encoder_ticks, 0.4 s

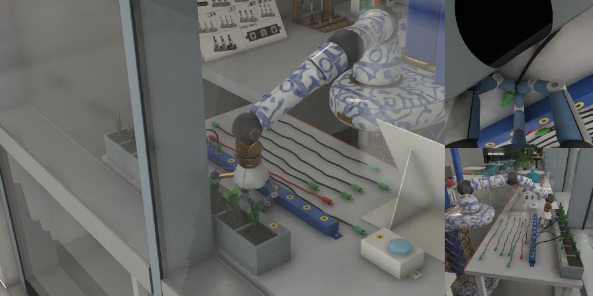R joints -33 78 -45 57 46 67 145, 627 116 -1, -10 -8 -99, -88 -46 12, 8, tips 0 -16 130, 4 3 132, -14 9 132. Torso joints 577. Base. Camera 1569 1372 1013, -50 -73 -47, -81 58 -5
1676,2938,1536,2699,2566,2807,3701,8,0,-16,130,4,3,132,-14,9,132,577,0,0,2048

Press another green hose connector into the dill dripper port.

1678,2946,1537,2690,2566,2809,3706,1,0,-12,130,-3,-2,127,-7,5,128,576,0,0,2048
